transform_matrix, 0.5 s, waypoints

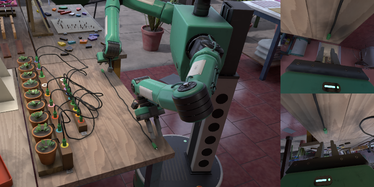R 507 -196 67, 25 -66 -71, 94 35 0, 23. L 274 429 65, -29 63 -72, -91 -41 0, 23. Camera 465 1272 803, -11 -84 -54, -99 8 8
right matrix: -0.247 0.938 0.245 0.507 0.662 0.348 -0.664 -0.196 -0.707 -0.001 -0.707 0.067; gripper: 0.023
left matrix: 0.296 -0.911 -0.286 0.274 -0.656 -0.412 0.632 0.429 -0.694 0.000 -0.720 0.065; gripper: 0.023

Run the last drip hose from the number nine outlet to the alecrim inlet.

right matrix: -0.253 0.938 0.239 0.507 0.658 0.348 -0.668 -0.197 -0.709 -0.011 -0.705 0.014
left matrix: 0.254 -0.935 -0.247 0.276 -0.668 -0.354 0.654 0.425 -0.699 -0.001 -0.715 0.013
